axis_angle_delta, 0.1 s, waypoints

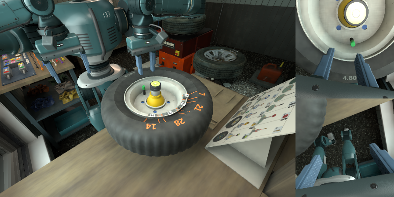R 282 -158 290, 0 0 -100, -1 -100 0, 90. L 383 78 267, 1 0 -100, -14 -99 0, 39. Base. Camera 780 -166 526, -64 39 -66, 56 83 -6

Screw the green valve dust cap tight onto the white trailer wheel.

right position: 0.0 0.1 0.0; rotation: -0.23 -0.05 0.97 0.9
left position: -0.6 7.2 1.4; rotation: 0.02 0.03 -1.00 13.0; gripper: 5.9
base: 0.0 0.1 -0.1
